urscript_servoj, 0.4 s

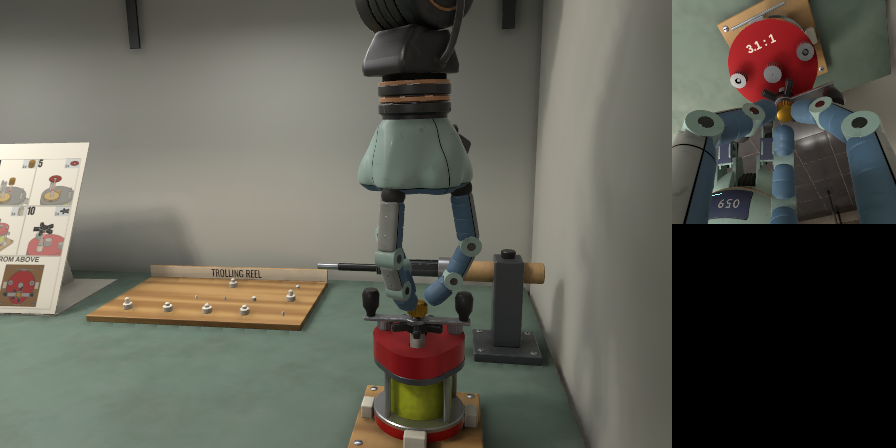R joints 26 21 105 5 45 97, 416 -209 153, 1 -1 -100, -60 -80 0, 15, tips 0 -16 147, 13 8 146, -13 7 147. Torso joints 247. Base. Camera -31 -373 309, 86 47 -20, 47 -88 -3
servoj([0.4537, 0.3703, 1.8281, 0.0940, 0.7907, 1.6951])
rq_move(229)
set_thumb([0.000, -0.016, 0.147])
set_index([0.013, 0.008, 0.146])
set_middle([-0.013, 0.007, 0.147])
set_torso([0.247])
set_base([0.000, 0.000, 0.0000])

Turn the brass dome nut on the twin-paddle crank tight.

servoj([0.4558, 0.3731, 1.8227, 0.0983, 0.7996, 0.8228])
set_thumb([0.000, -0.015, 0.147])
set_index([0.014, 0.008, 0.146])
set_middle([-0.013, 0.008, 0.147])
